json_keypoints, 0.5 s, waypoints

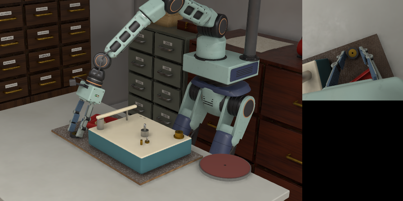R 728 -60 37, 44 -3 -90, -9 -100 -1, 52. Base. Camera 1704 1394 828, -64 -68 -36, -73 68 2
{"arm": {"points": [674.9, -56.5, 144.5, 731.3, -24.4, 37.3, 724.7, -95.8, 36.5]}, "base": [0.0, 0.0, 0.000]}

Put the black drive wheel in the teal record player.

{"arm": {"points": [675.4, -56.4, 144.6, 730.6, -36.4, 37.3, 726.2, -83.6, 36.7]}, "base": [0.0, -0.1, 0.000]}
